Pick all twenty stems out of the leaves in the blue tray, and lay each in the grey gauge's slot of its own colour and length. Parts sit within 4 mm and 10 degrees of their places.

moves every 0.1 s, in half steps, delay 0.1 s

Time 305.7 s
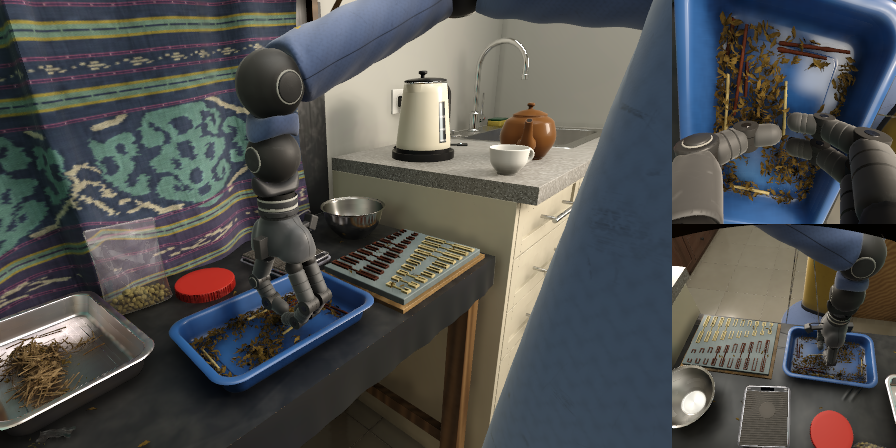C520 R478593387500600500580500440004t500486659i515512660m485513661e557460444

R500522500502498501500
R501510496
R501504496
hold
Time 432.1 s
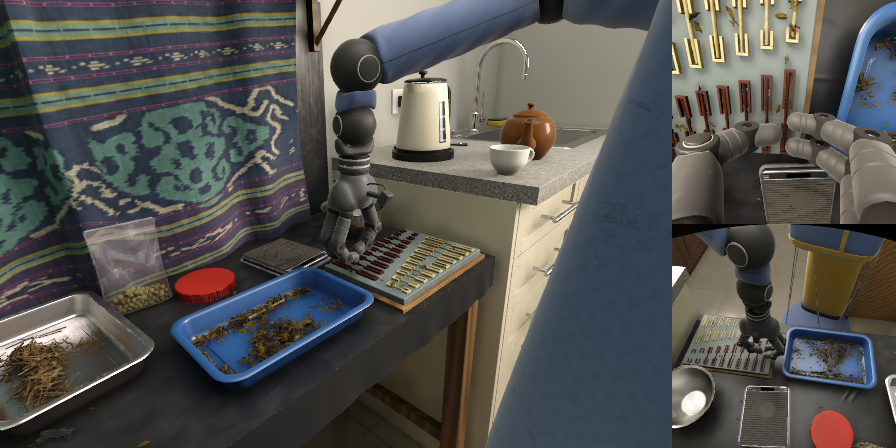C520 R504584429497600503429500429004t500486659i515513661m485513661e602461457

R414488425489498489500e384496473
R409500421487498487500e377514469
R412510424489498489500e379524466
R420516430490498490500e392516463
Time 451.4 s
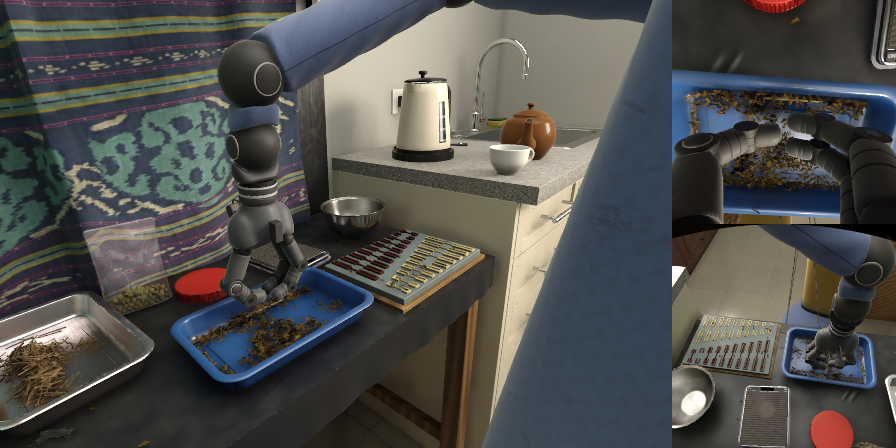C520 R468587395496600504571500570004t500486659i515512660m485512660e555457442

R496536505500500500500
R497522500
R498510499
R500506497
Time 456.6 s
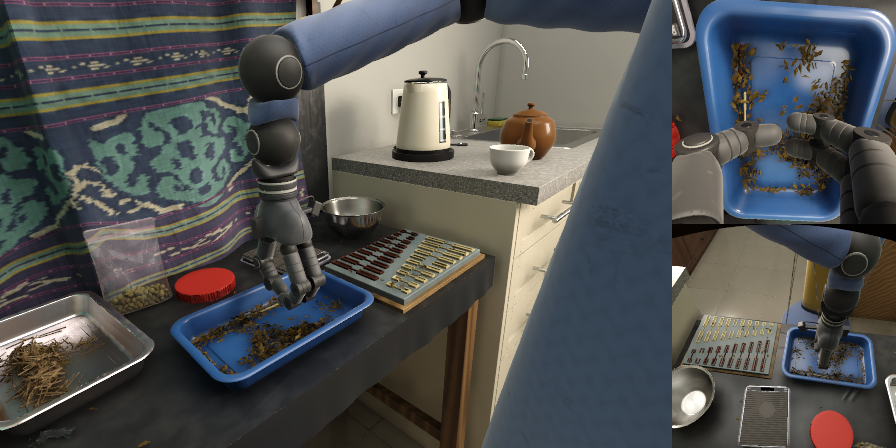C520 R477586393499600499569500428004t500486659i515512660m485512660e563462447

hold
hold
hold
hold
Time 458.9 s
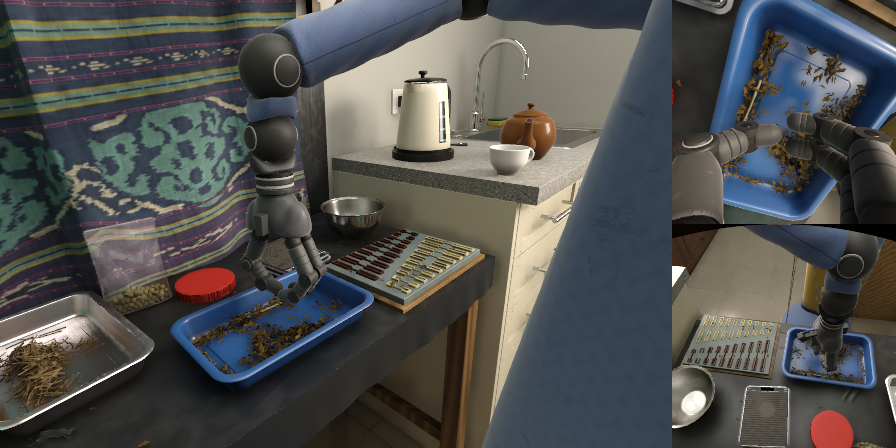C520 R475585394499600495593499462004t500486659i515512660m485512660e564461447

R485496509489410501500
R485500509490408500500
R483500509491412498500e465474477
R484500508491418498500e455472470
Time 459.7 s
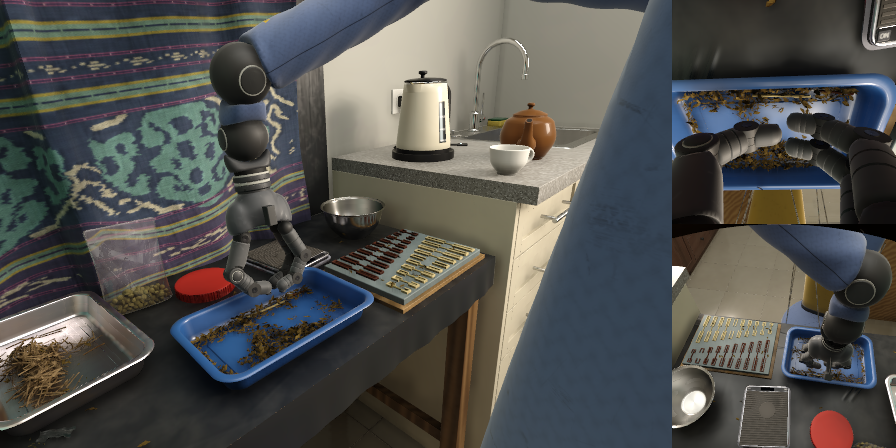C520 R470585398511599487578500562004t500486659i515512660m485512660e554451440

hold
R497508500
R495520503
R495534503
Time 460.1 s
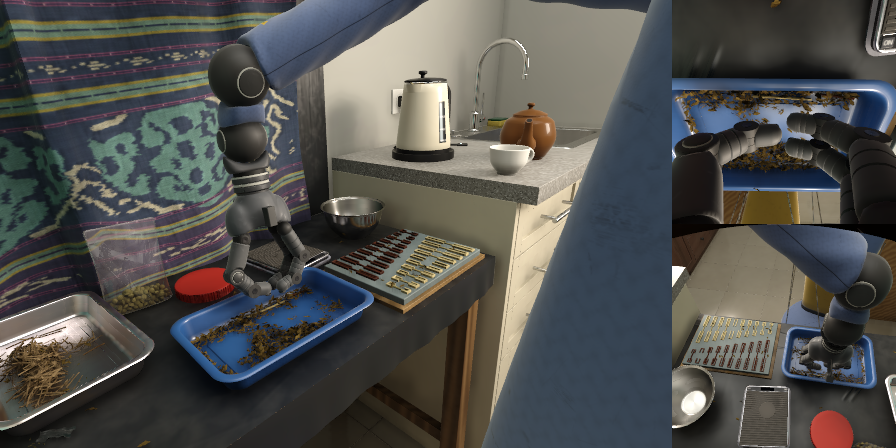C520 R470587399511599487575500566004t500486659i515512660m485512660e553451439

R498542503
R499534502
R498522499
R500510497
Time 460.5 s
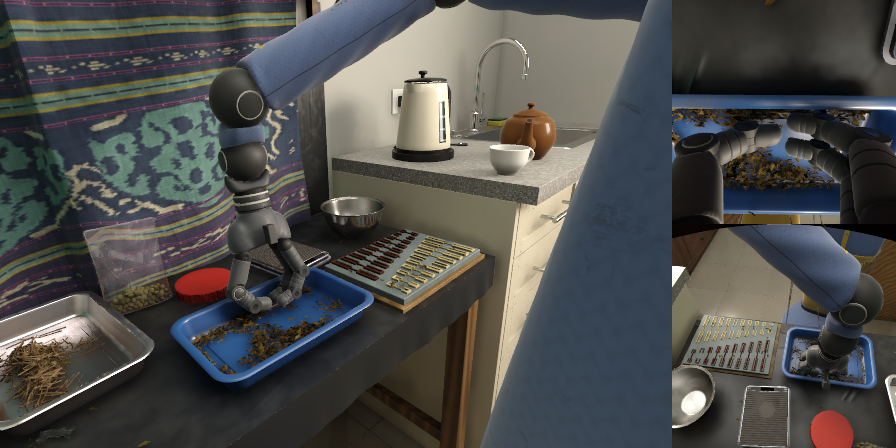C520 R469595400511598487576500565004t500486659i515512660m485512660e551457440

R500506497
R500502497i500501500
hold
hold
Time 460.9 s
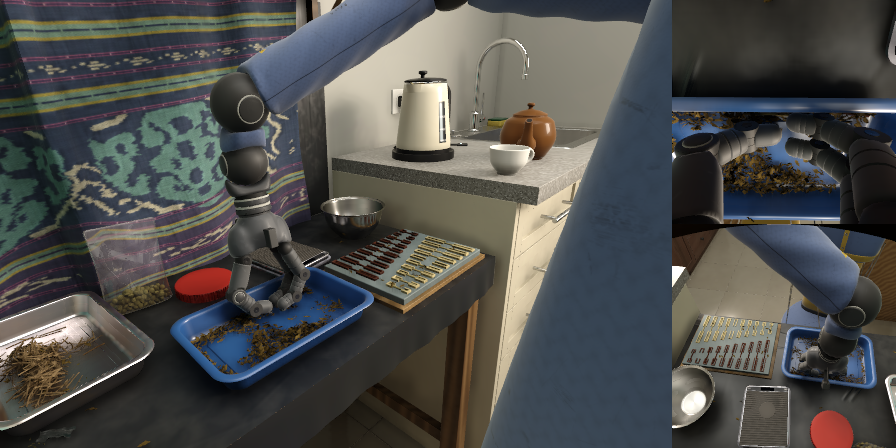C520 R469596400511599487576500565003t500486659i515512659m485512660e551458440

hold
hold
Ri500502502
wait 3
Ri500502502
Ri500502503
hold
Ri500503503
R500500497
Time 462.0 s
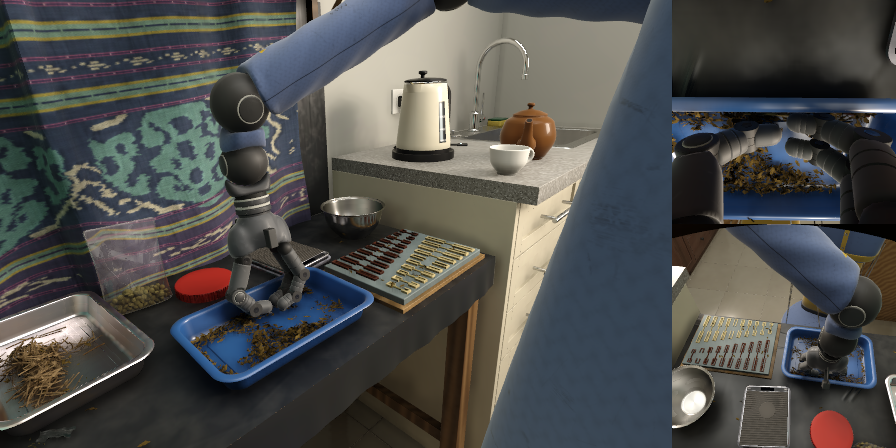C520 R469596400511599487576500565004t500486659i515512660m485512660e551458440

hold
Ri500503503
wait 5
Ri500504503
hold
hold
hold
R500500497
R500498497
hold
hold
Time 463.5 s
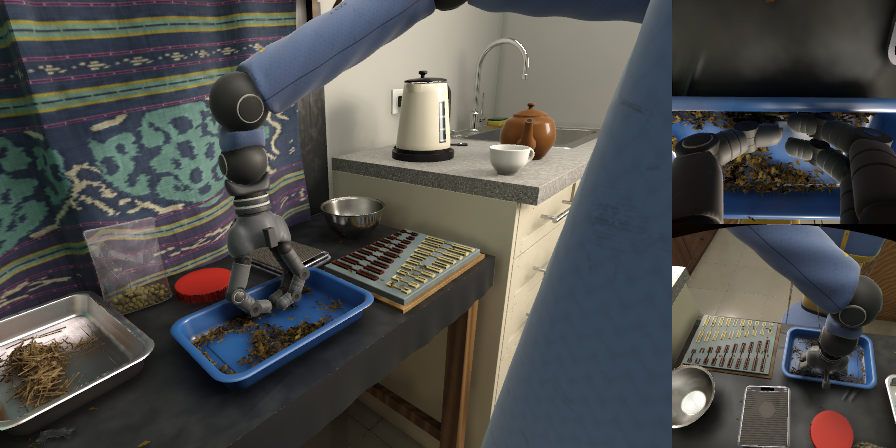C520 R469595399511599487576500566004t500486659i515513661m485512660e551458440

hold
hold
Ri500503502
hold
hold
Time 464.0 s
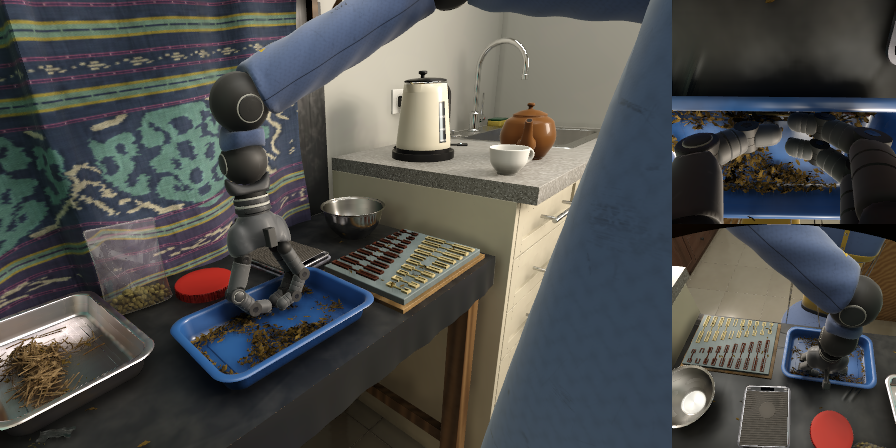C520 R469595399511599487576500566004t500486659i515513661m485512660e551457440

hold
hold
Ri500503501
hold
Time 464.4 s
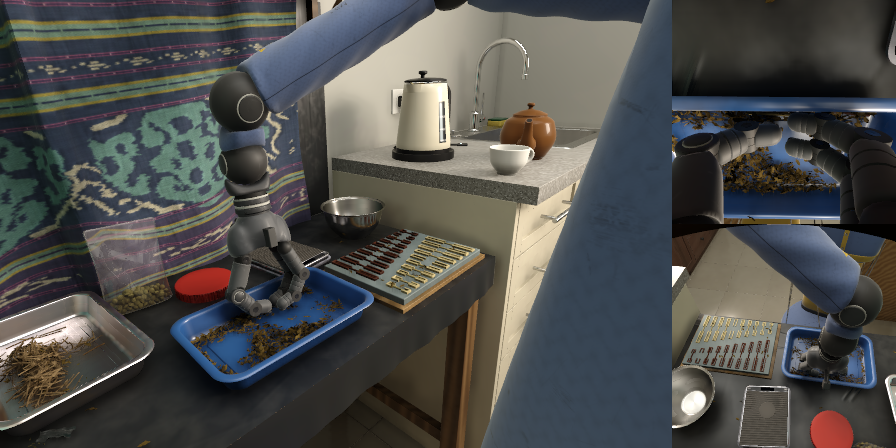C520 R469595399511599487576500566004t500486659i515513661m485512660e551458440

hold
Ri500502501
R501498498i500501501
R505498497
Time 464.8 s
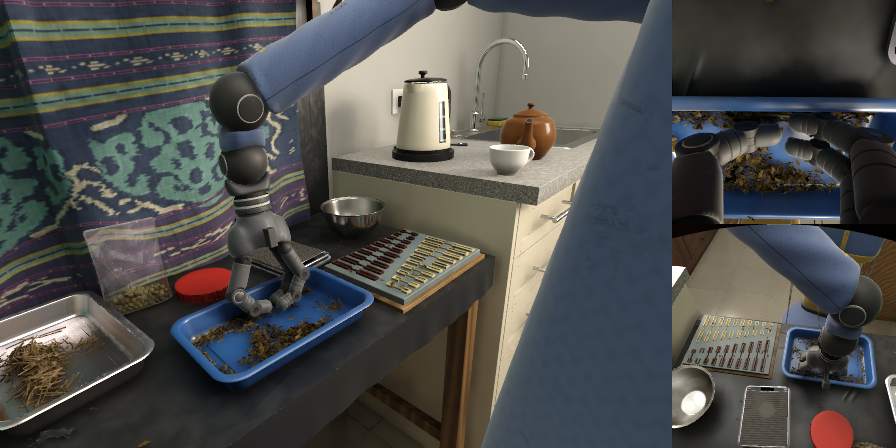C520 R469595399511599487576500565005t500486659i515514660m485512660e551458440

R511500493
R517500488i500500501
R526502483
R533502480
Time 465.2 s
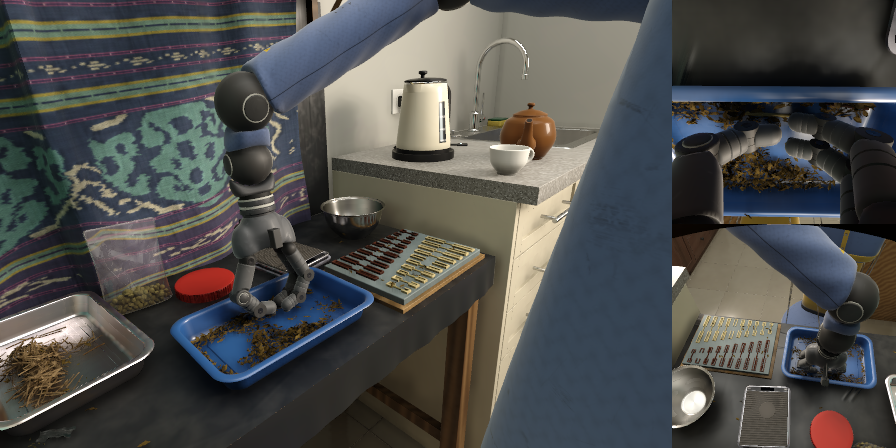C520 R471596399511599487576500565004t500486659i515513660m485512660e552457441

R536500480
R535500482
R533500480
R529500482
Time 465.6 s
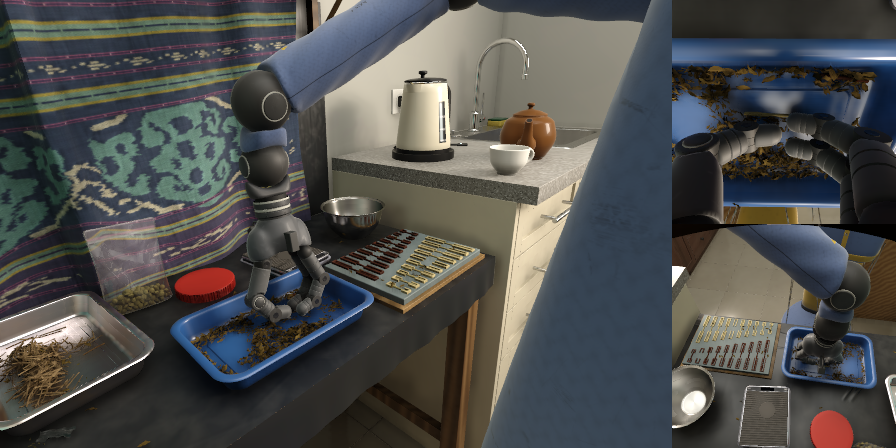C520 R479596395511599487576500565004t500486659i515512660m485512660e557457443

R524500486
R512500494
R499500504
R491500508e496502499
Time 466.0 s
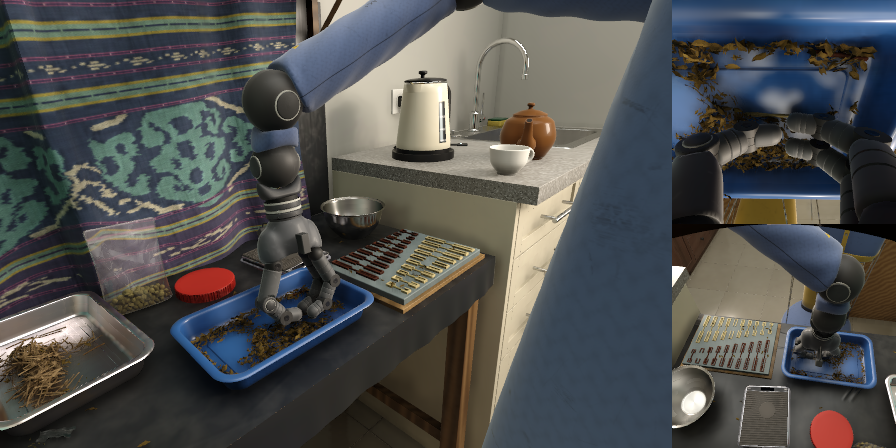C520 R483596393511599487576500565004t500486659i515512660m485512660e559457444

R491502508e496502499
R495490503i500502501e501494498
R498470499500502500500e508484499
R497462495502524501500i500501500e521488506
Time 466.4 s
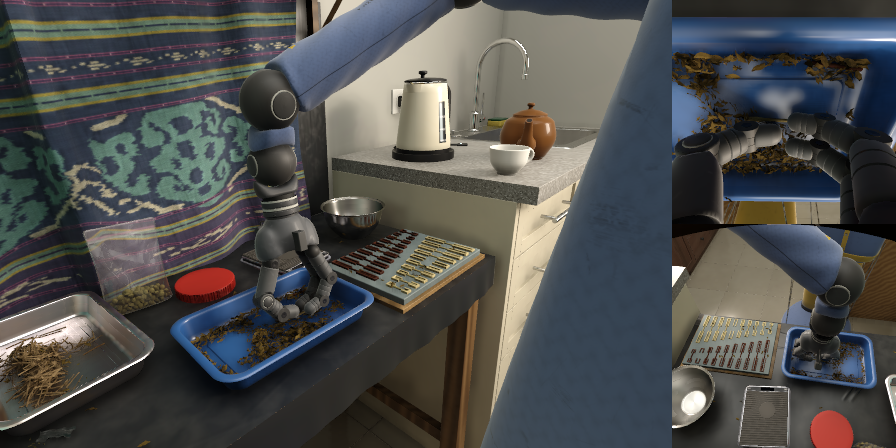C520 R482595395511599487576500565004t500486659i515513661m485512660e559456444

R492468491505558504500i500499499
R489482491508582503500
R486488492510588503500
R486490489512590501500e511522511
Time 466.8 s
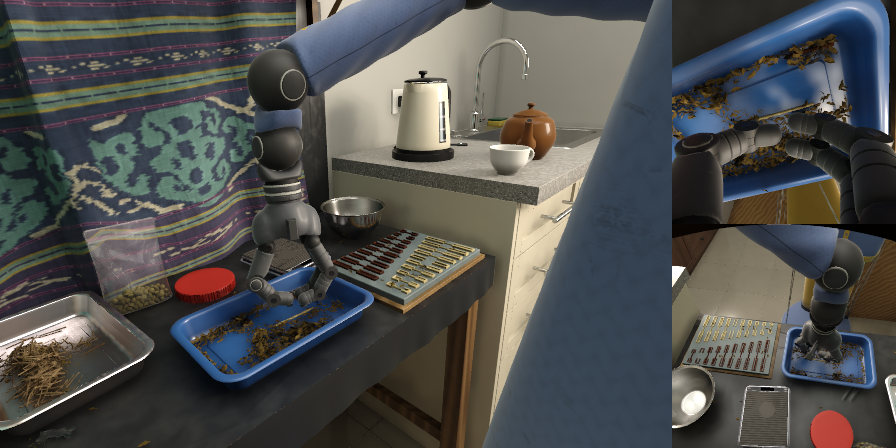C520 R480589394504599487594500535004t500486659i515513660m485512660e565457447

R484490488510592500500e498518503
R486490486510590497500e487518500
R486490486510590497500e481514495
R486490489509588495500
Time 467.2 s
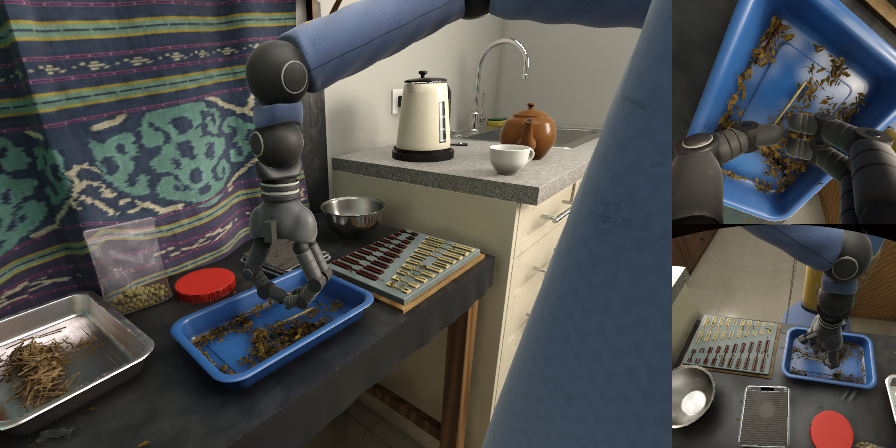C520 R477588392498600494595500470004t500486659i515513660m485512660e565461448

R489492491507570495500
R491494493505548497500
R495498496504524498500
R497498498501508498500
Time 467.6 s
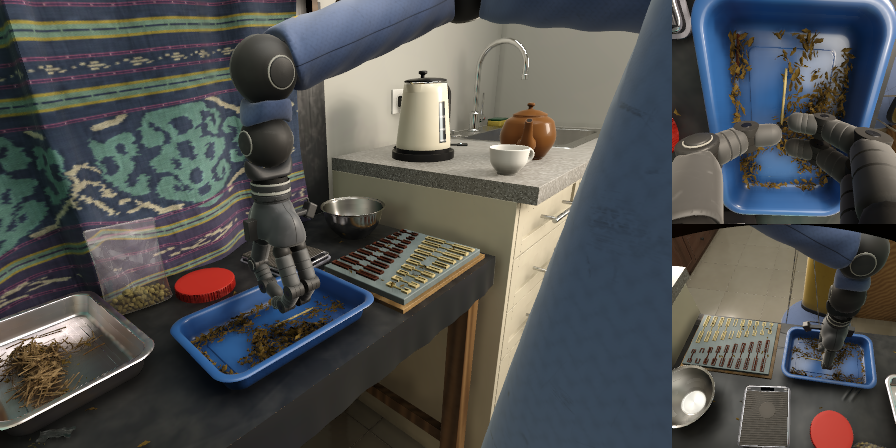C520 R475586390499600500566500425004t500486659i515513660m485512660e560462446

hold
hold
R509508507
R518520516
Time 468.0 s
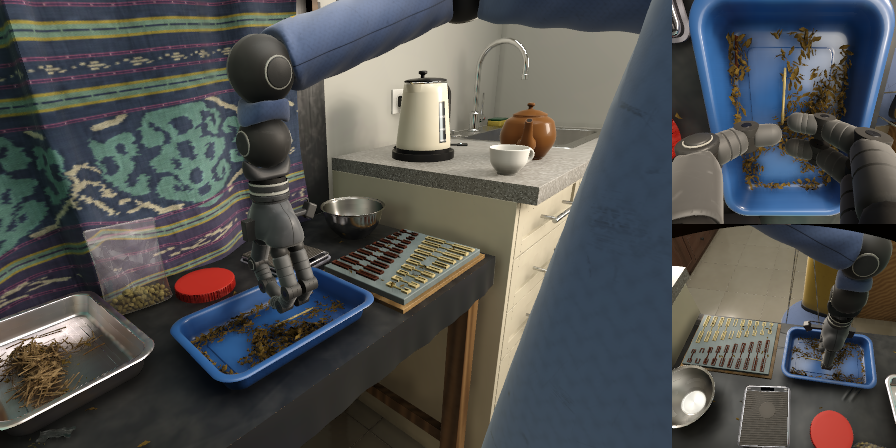C520 R474586390500600500565500424004t500486659i515513660m485512660e559462445

R522538520500498500500
R519550518
R511542509
R504524501
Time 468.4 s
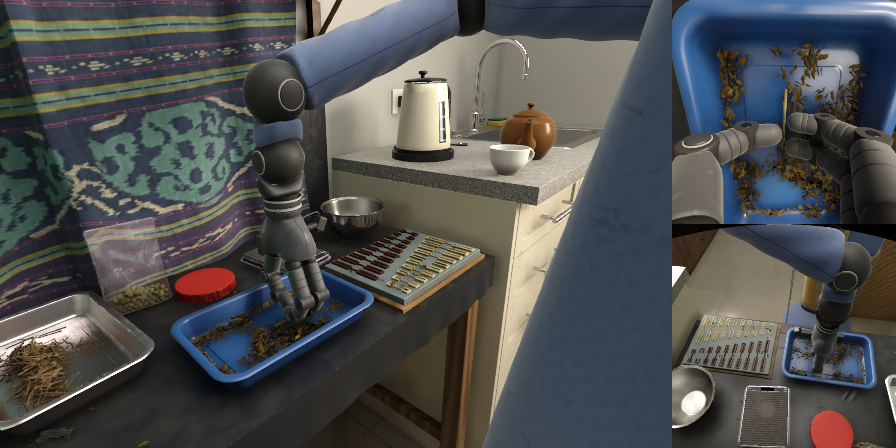C520 R479595395500600500566500425004t500486659i515513660m485512660e563468448

R501510498e499506502
hold
R498500499
hold
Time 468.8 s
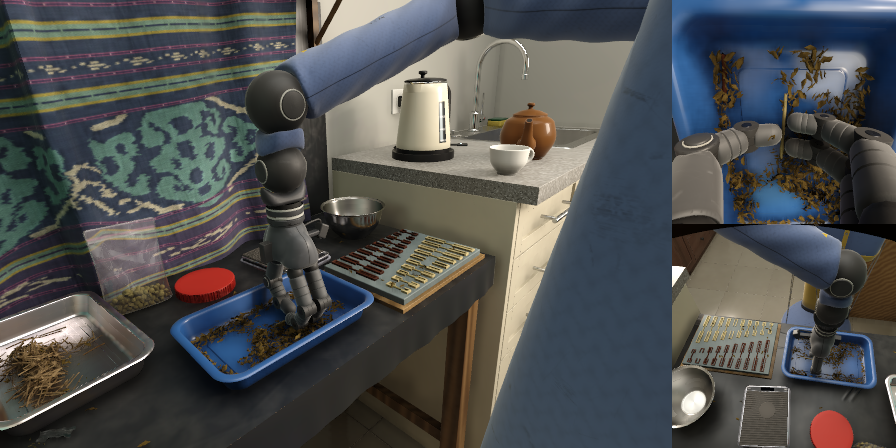C520 R479597395500600500566500425004t500486658i515513660m485512660e562469448

Rt500504500i500496500m500496500
hold
Rt500504500i500496500m500496500
Rt500504500i500496500m500496500
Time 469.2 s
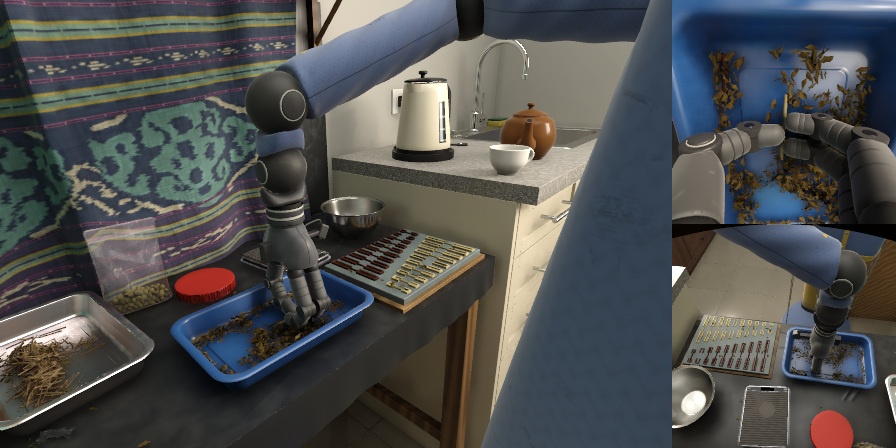C520 R479597395500600500566500425000t500489658i515510660m485510660e562469448

Rt500499500i500500501m500500501
Rt500501499i500498499m500498499
Rt500504497i500497498m500497498
Rm500496498
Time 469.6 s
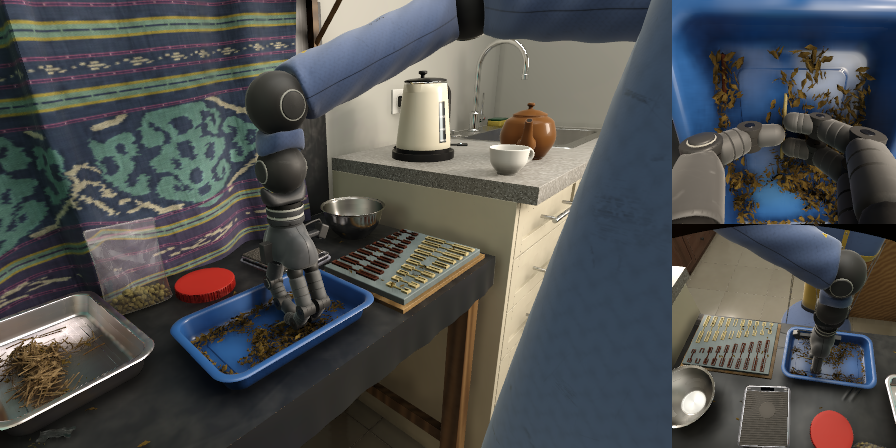C520 R479597395500600500566500425000t500489658i515509660m485509660e562469448

hold
hold
hold
R500496497
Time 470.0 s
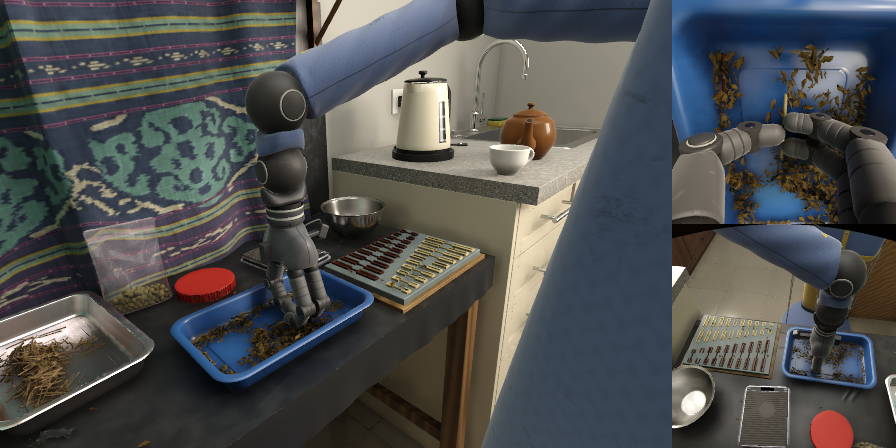C520 R479597395500600500566500425000t500489658i515509660m485509660e562469448

R500482497t500504498m500497499
R501464498502502501500
R517442508502512501500t500503499i500498499m500498499
R537432521499524502500
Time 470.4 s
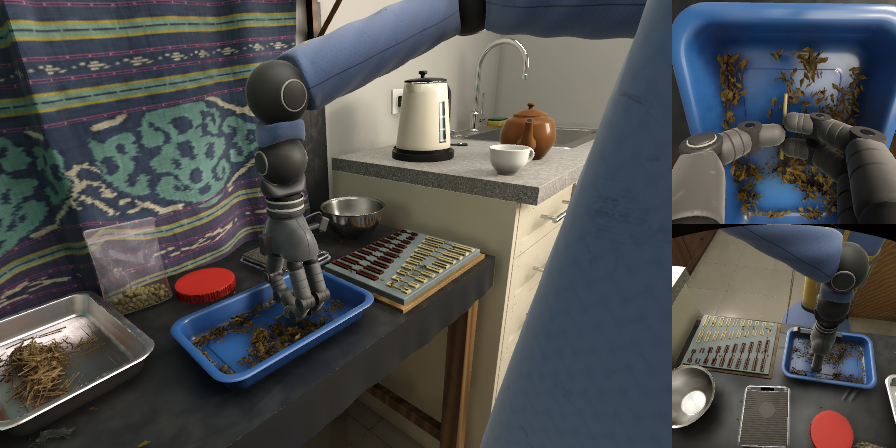C520 R479593395499600500565501424000t500489659i515509660m485509660e563467448

R568442540498544503500e605472532
R595464557498564503500t500502499e634490539
R609480565496572505500e645504535
R608484567496574505500e644476521
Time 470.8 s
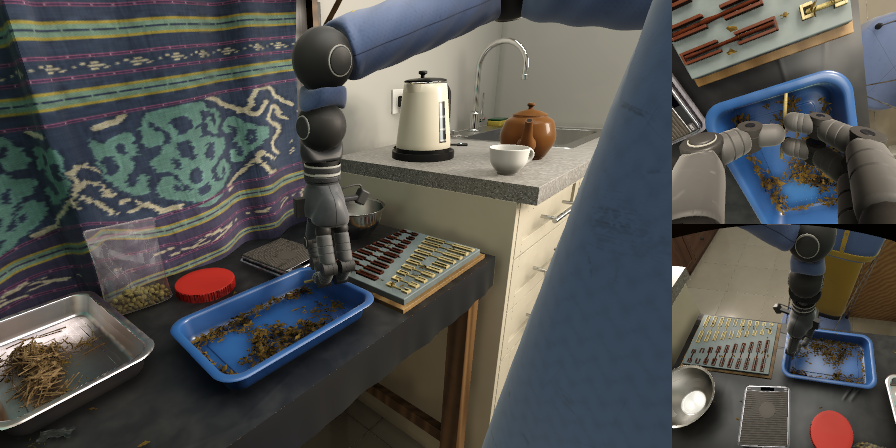C520 R493583403497600500540501408000t500490659i515509660m485509660e583462454

R609490565499576504500e643472513
R609496562500574503500e644494511
R610504564502574504500e642518507
R609510565502574504500e641524502
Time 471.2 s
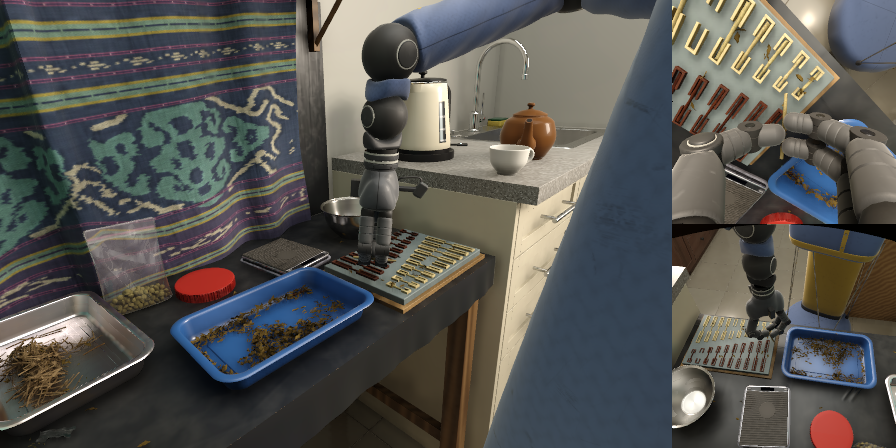C520 R519581419492600502480500402000t500490659i515509660m485509660e614458458

R601514559502568504500e626528495
R589512552503560502500e609522491
R567508538503546502500e580516489
R544504525503530500500
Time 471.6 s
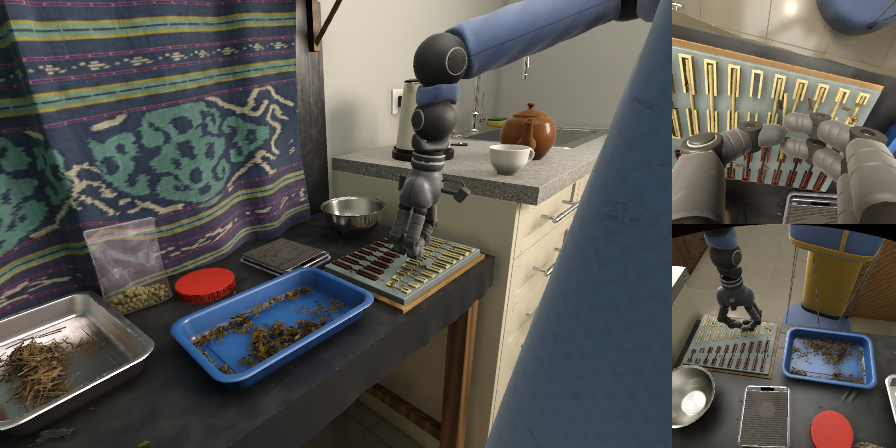C520 R539584432490599507437499422000t500490659i515509660m485509660e641463457

R520500510501514498500
hold
R498498499
hold
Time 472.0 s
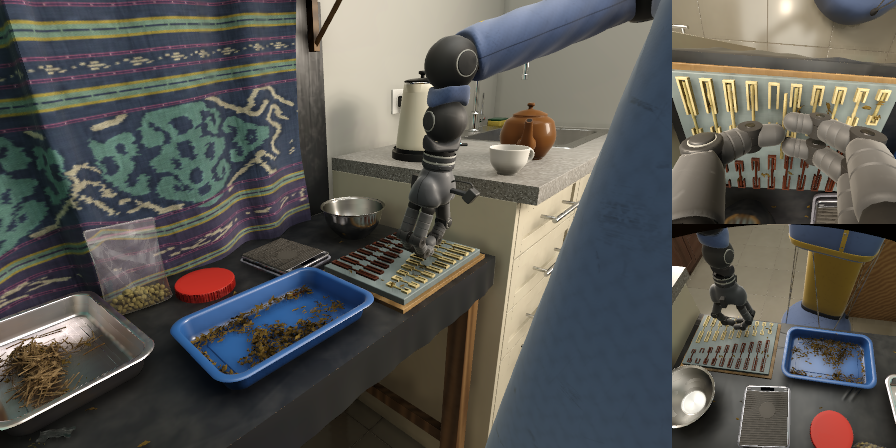C520 R543585434491599508430500429000t500490659i515509660m485509660e648464456

hold
hold
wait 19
R502502504502502501500
R507508511
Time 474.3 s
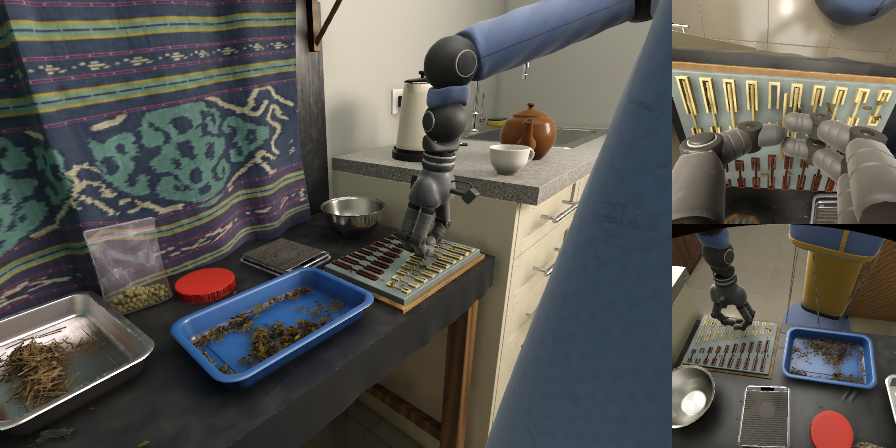C520 R543585435491599508430500429000t500490659i515509660m485509660e647464456

R511516511
R509522507
R506520502
R504510498
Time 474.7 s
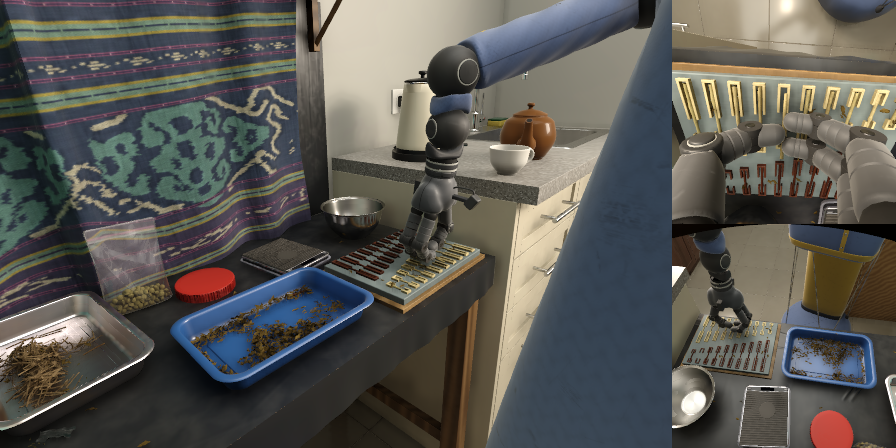C520 R545589437491599509429500429000t500490659i515509660m485509660e650467456

R504500495
R503498492
hold
hold
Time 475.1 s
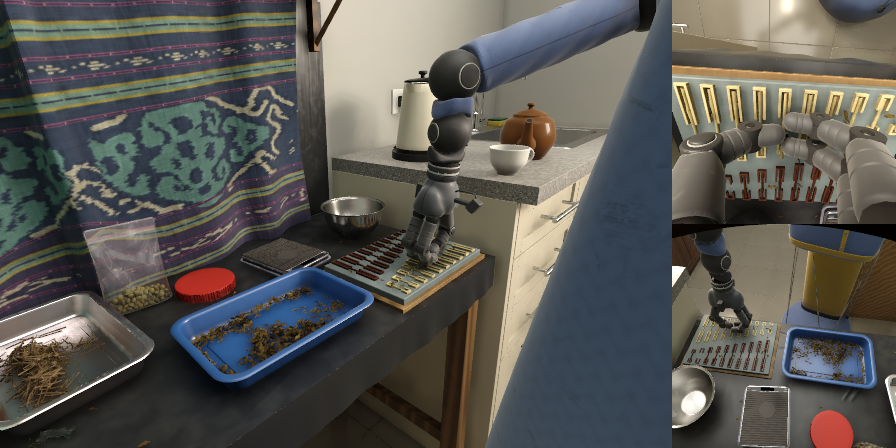C520 R546590437491599509429500429000t500490659i515509660m485509660e650468456

hold
Rt500501500i500499500m500499500
Rt500501500i500499500m500499500
Rt500498500i500502500m500502500
Rt500497500i500503500m500503500
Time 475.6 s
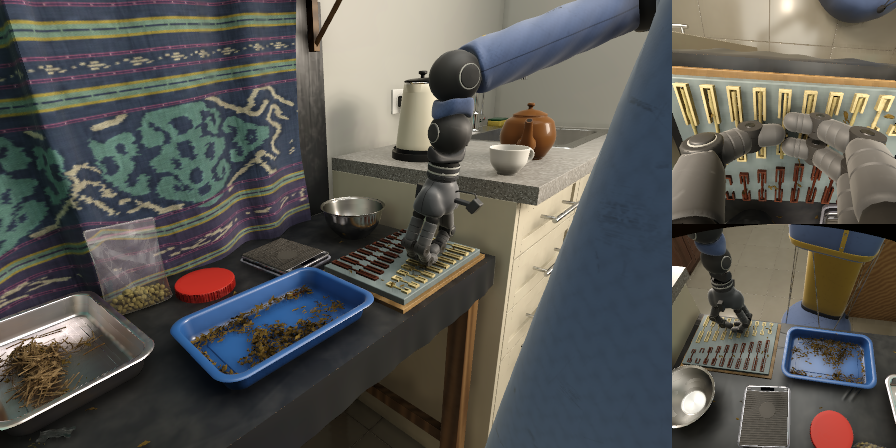C520 R546590437491599509429500429000t500490659i515509660m485509661e650468456

Rt500497500
Ri500503500m500503500
hold
hold
hold
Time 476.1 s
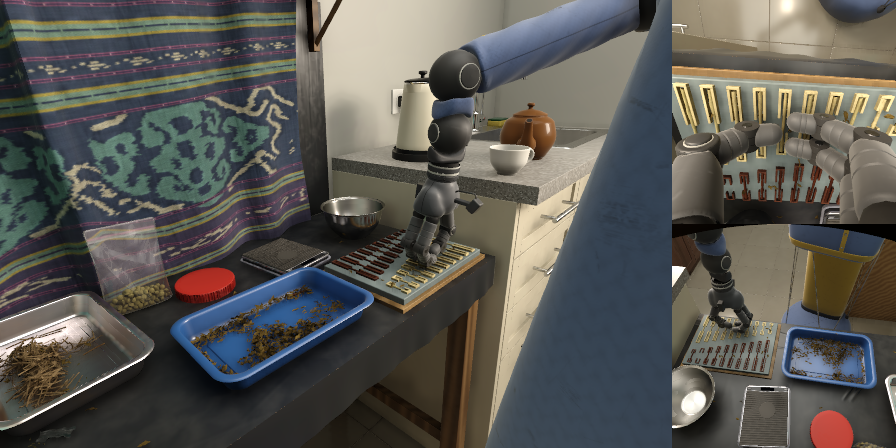C520 R546590437491599509429500429004t500486659i515513660m485513660e650468456

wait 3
R495480496500496500500
R486466492500484500500
R465466483500456500500e480478500
R443478473502428501500e463484504
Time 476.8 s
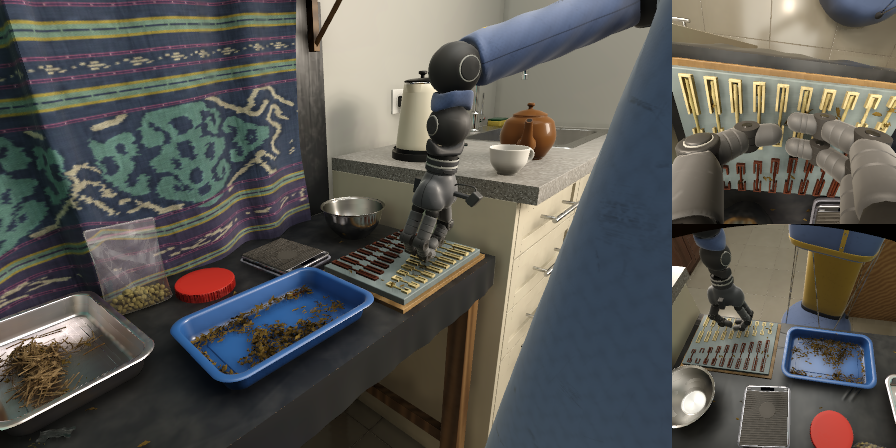C520 R544586436490599508436500423004t500486659i515513660m485513660e650466456

R428484466502410501500e448490508
R423486465502404501500e443494508
R422486464499400502500e438490507
R422488464499400502500e431492507
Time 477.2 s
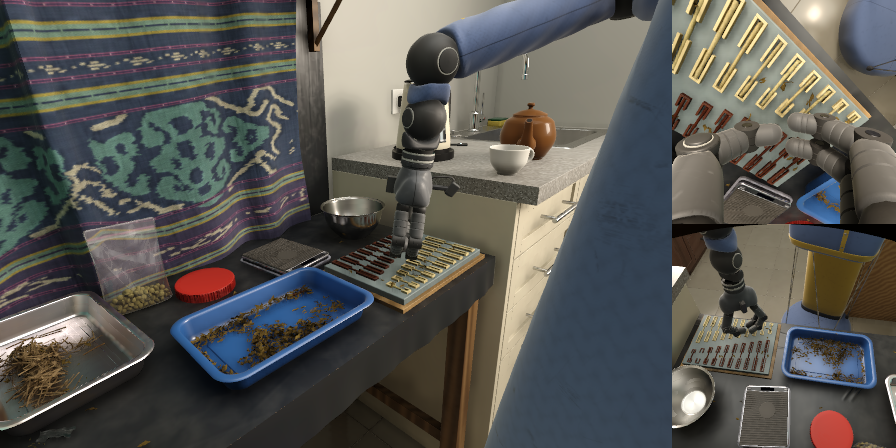C520 R531583430487599502487501401004t500486659i515513660m485513660e639462457

R419490464499398502500e424490506
R419492464499398502500e414492503
R419496464499400502500e409486500
R420498463498400503500e397486492
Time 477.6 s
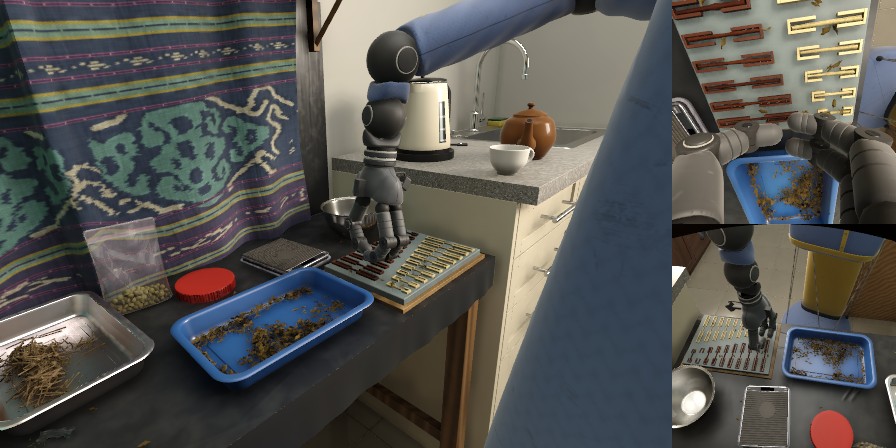C520 R512582422489599491565500424004t500486659i515513660m485513660e621459458

R420502463498400503500e390484488
R419506464499400502500e384480483
R419508464499400502500e371482473
R420508463499400502500e370478464
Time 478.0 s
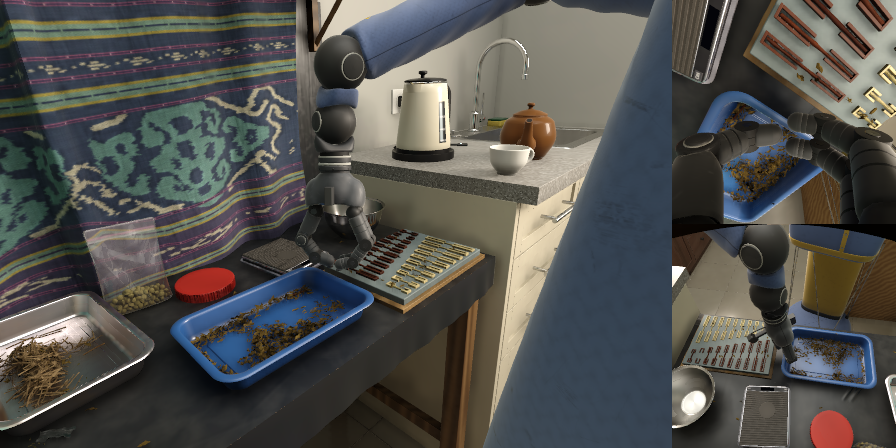C520 R495583414498599484599500487004t500486659i515513660m485513660e596455455

R424508463499406502500e374478457
R430506466499414502500e382480453
R449504475500434500500e410484460
R465502483500456500500e441490471
